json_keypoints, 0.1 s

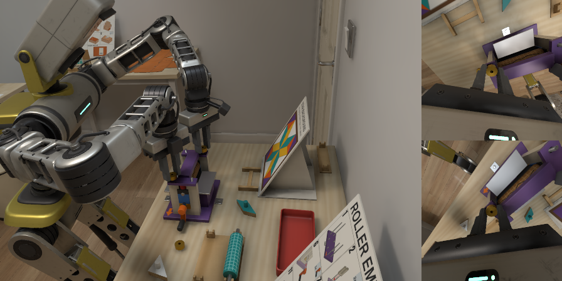R 350 -115 944, 0 1 -100, 68 74 1, 24. L 421 16 944, 0 0 -100, -67 -74 0, 24. Base. Camera 535 -863 1456, -9 87 -49, 100 5 -8
{"right": {"points": [349.9, -115.9, 1064.5, 335.3, -131.2, 944.3, 364.9, -99.0, 944.6]}, "left": {"points": [420.9, 16.0, 1063.7, 406.5, -0.2, 943.7, 435.9, 32.2, 943.7]}, "base": [0.0, 0.0, 0.000]}

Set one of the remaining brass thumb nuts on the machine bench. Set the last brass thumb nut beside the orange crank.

{"right": {"points": [350.0, -114.9, 1063.4, 347.9, -124.8, 943.4, 352.4, -105.3, 943.4]}, "left": {"points": [422.1, 16.2, 1063.6, 419.1, 6.3, 943.6, 423.7, 25.7, 943.6]}}
